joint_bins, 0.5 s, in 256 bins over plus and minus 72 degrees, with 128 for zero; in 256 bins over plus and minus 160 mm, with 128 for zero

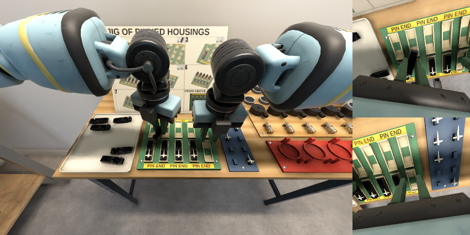R joints 138 31 -91 117 102 -90 85, 435 -95 53, 0 0 -100, 0 -100 0, 25. L joints 142 22 -95 107 -76 87 58, 461 49 61, 0 0 -100, -43 -90 0, 17. Torso joints 261. Base. Head 0 48. Camera 236 0 354, 67 0 -74, 0 -100 0

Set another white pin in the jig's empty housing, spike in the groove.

124 145 125 104 122 125 87 58 129 95 128 111 130 123 179 29 129 128 128 128 128 128
